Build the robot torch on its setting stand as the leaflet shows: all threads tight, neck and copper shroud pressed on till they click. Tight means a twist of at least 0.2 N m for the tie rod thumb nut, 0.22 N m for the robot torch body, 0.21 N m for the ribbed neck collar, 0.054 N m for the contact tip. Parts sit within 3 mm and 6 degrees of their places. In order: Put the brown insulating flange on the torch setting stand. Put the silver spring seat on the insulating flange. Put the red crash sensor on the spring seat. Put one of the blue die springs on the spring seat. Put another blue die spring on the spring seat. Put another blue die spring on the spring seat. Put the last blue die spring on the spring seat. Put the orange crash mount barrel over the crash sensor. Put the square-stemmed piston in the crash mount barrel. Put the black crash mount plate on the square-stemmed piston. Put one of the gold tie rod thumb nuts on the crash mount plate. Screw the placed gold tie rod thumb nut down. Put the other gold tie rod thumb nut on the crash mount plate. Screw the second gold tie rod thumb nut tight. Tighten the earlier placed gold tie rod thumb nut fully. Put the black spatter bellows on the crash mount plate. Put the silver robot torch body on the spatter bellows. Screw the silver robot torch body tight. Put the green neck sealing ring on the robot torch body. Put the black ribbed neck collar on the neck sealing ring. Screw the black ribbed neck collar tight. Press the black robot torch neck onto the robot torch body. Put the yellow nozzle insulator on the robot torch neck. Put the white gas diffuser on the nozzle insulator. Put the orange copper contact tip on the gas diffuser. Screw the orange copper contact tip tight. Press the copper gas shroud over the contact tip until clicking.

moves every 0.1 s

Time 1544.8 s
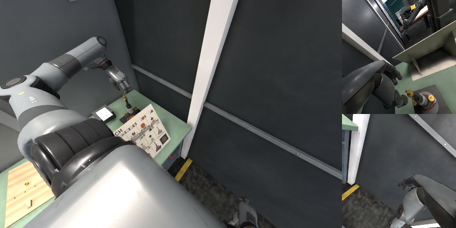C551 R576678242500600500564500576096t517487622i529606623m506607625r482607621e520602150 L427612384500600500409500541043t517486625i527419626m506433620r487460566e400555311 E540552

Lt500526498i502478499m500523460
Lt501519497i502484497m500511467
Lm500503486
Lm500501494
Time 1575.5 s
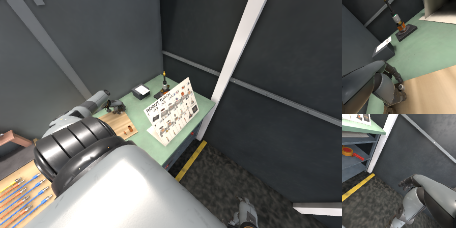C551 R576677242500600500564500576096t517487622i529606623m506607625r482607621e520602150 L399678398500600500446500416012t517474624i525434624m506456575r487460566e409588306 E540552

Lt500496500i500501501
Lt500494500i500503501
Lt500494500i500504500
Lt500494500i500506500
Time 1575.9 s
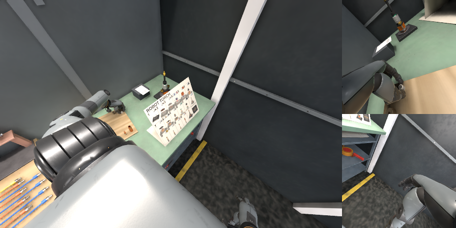C551 R576677242500600500564500576096t517487622i529606623m506607625r482607621e520602150 L399678398500600500446500416005t517468624i525437625m506456575r487460566e409588306 E540552

Lt500495500i500506500
Lt500495500i500506500
Lt500497499i500503499
Lt501495498i500505498m500500498r500500498
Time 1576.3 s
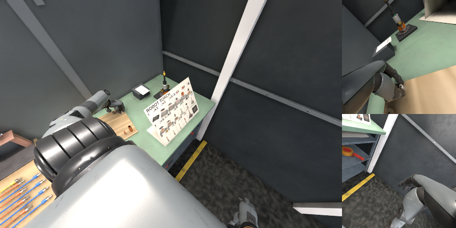C551 R576677242500600500564500576096t517487622i529606623m506607625r482607621e520602150 L399678398500600500446500416001t516466624i525440626m506456574r487460566e409588306 E540552

Lm500500497r500500497
Lt501493498i499507498m500500497r500500497
Lm500500497r500500497
hold
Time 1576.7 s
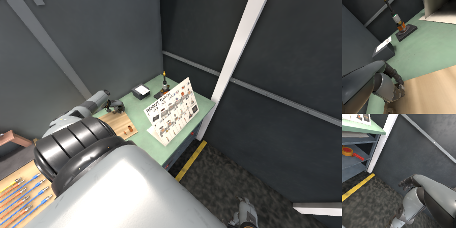C551 R576677242500600500564500576096t517487622i529606623m506607625r482607621e520602150 L399678398500600500446500416000t516465624i525441625m506456570r487460562e409588306 E540552

Lt502494499m500500498r500499498
Lt502496499i500504499
Lt501498500i500501500m500500501r500500501
Lt500501500i500499500m500500501
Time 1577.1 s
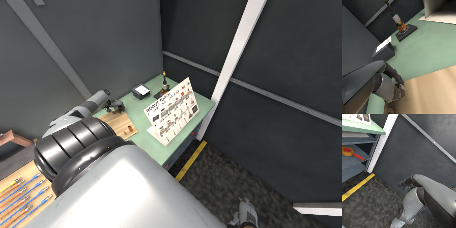C551 R576677242500600500564500576096t517487622i529606623m506607625r482607621e520602150 L399678398500600500446500416001t516465624i525440626m506456570r487459562e409588306 E540552

Li500499500
Lt500502500i500498500
Lt500502500i500498500
Lt500504500i500496500m500500501
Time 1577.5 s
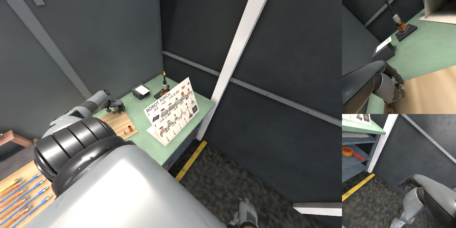C551 R576677242500600500564500576096t517487622i529606623m506607625r482607621e520602150 L399678398500600500446500416004t516468624i525438626m506456570r487459562e409588306 E540552

Li500497499m500500503r500500502
Li500499499m500500503r500500503
Lt501501500m500500503r500500503
hold
Lr500500501
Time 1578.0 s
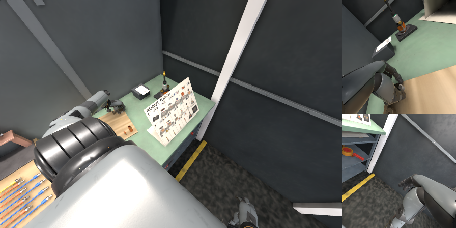C551 R576677242500600500564500576096t517487622i529606623m506607625r482607621e520602150 L399678398500600500446500416008t517470624i525436625m506456575r487459566e409588306 E540552

Lm500500501
hold
Lr500500501
hold
L499500501
L498500501
hold
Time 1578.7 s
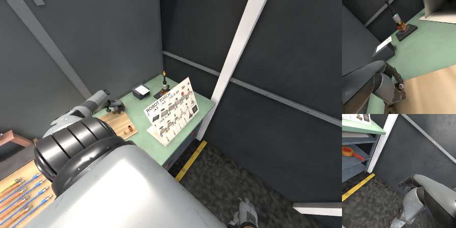C551 R576677242500600500564500576096t517487622i529606623m506607625r482607621e520602150 L399678398500600500446500416008t517470624i525436625m506456575r487459567e410588307 E540552

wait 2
L500499500t500494500i500504500
hold
Lt500494499i500504500
hold
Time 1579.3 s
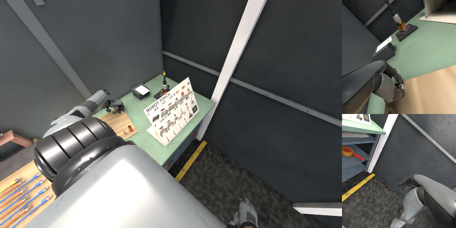C551 R576677242500600500564500576096t517487622i529606623m506607625r482607621e520602150 L399678399500600500446500416002t517466624i525439625m506456575r487459567e410588307 E540552

Lt501496499i500504499m500500499r500500499
Lt501496499i500505498m500500497r500500497
Lt501495499
Lm500500497r500500497
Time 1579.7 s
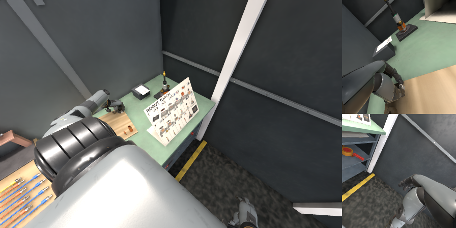C551 R576677242500600500564500576096t517487622i529606623m506607625r482607621e520602150 L399678398500600500446500416001t516465624i525440624m506456573r487459565e410588307 E540552

Lm500500497r500500497
Lm500500497r500500497
hold
Lt501498499i500502499r500499500
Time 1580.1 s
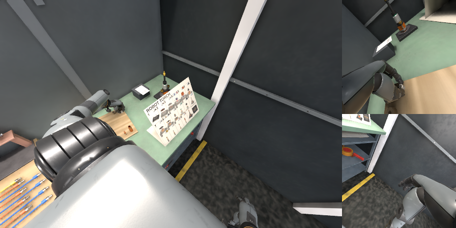C551 R576677242500600500564500576096t517487622i529606623m506607625r482607621e520602150 L399678398500600500446500416000t516465624i525440624m506456569r487459561e410588307 E540552

Lt500501500i500501500m500500502r500500502
Li500499500m500500502
Lt500501500i500498500
Lt500502500i500497500
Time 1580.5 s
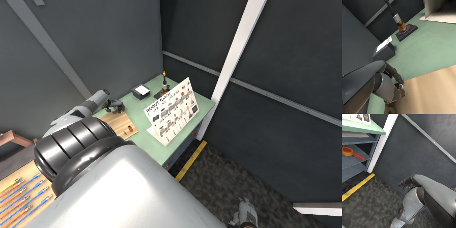C551 R576677242500600500564500576096t517487622i529606623m506607625r482607621e520602150 L399678398500600500446500416003t516466624i525438625m506456571r487459563e410588307 E540552

Lt500502500
Lt500504500m500500501r500500501
Li500501500m500500502r500500502
Li500501500m500500503r500500503
